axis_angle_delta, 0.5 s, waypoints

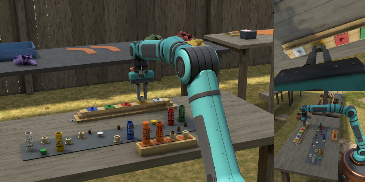R 896 69 68, 0 0 -100, 0 100 0, 21. Camera -786 497 634, 93 -22 -30, -24 -97 -3

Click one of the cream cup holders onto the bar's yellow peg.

position: 0.0 0.0 -1.7; rotation: 0.80 0.35 0.49 0.6; gripper: 0.0
